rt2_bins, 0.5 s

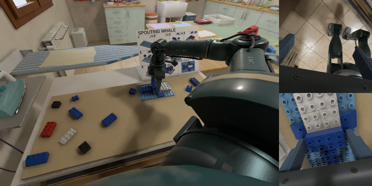R 408 -504 879, 0 0 -100, -85 53 0, 74. L 300 282 1125, 0 0 -100, 0 -100 0, 110. Base. Head -45 43. Camera 88 -59 1312, 52 -52 -68, -71 -71 0

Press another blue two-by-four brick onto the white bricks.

0 128 128 146 129 127 128 85 128 128 128 128 128 128 0 128 128 128 128 128
